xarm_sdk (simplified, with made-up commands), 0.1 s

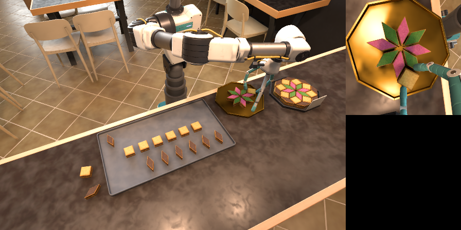R 469 185 34, -15 -16 -98, -75 66 0, 122, tips 0 -138 177, 26 15 200, -29 17 200. Base. Camera 950 -452 721, -59 26 -77, 44 90 -4
arm.set_servo_cartesian([469.5, 184.9, 33.8, 179.9, -12.7, -131.3])
arm.set_gripper_position(592)
arm.move_thumb(0.0, -137.8, 177.3)
arm.move_index(26.5, 15.2, 199.7)
arm.move_middle(-29.0, 16.7, 199.6)
base.move(0.0, 0.0, 0.0)

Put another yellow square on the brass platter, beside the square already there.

arm.set_servo_cartesian([468.1, 183.3, 33.6, 180.0, -12.7, -131.3])
arm.set_gripper_position(591)
arm.move_thumb(0.0, -137.0, 177.7)
arm.move_index(26.5, 15.3, 199.7)
arm.move_middle(-28.8, 16.8, 199.6)
base.move(0.1, 0.0, 0.0)
